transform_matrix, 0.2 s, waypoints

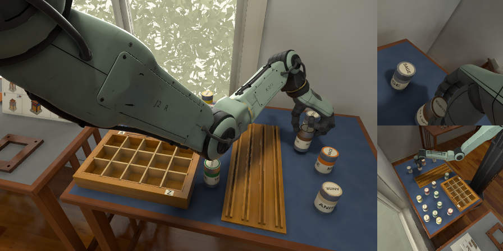R 714 -292 103, 0 0 -100, 25 -97 0, 42, tips 20 25 148, 31 87 150, 8 87 150, -14 48 75. Base. Camera -22 -220 622, 71 35 -61, 43 -90 -3
matrix: 0.969 0.247 0.001 0.714 0.247 -0.969 0.000 -0.292 0.001 0.000 -1.000 0.103; gripper: 0.042; thumb: 0.020 0.025 0.148; index: 0.031 0.087 0.150; middle: 0.008 0.087 0.150; ring: -0.014 0.048 0.075
base: 0.000 0.000 0.000

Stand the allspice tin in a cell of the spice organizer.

matrix: 0.957 0.289 0.001 0.694 0.289 -0.957 0.000 -0.260 0.001 0.000 -1.000 0.119; gripper: 0.028; thumb: 0.020 0.035 0.147; index: 0.030 0.082 0.149; middle: 0.008 0.084 0.149; ring: -0.014 0.049 0.072
